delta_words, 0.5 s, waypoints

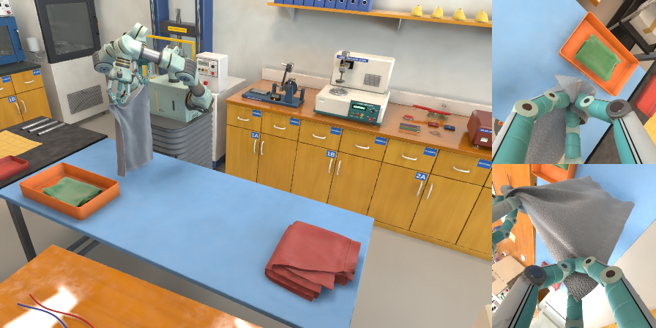R -471 484 1600, 12 83 -54, 58 39 71, 0, tips 0 -4 146, 5 3 147, -9 6 147. L -538 526 1422, -17 93 -33, -69 -35 -63, 7, tips 0 8 146, 10 -9 146, -10 -8 145. Base. Camera 940, 3 50 87, 100 -5 0

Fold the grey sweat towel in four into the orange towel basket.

R right 63 up 34 near 19 cw 10 tipright 5 open 50t500532475i463478459m539477460 L right 47 up 39 near 16 tipnear 3 tipleft 1 open 31t500469476i466523466m535522466 B500500500
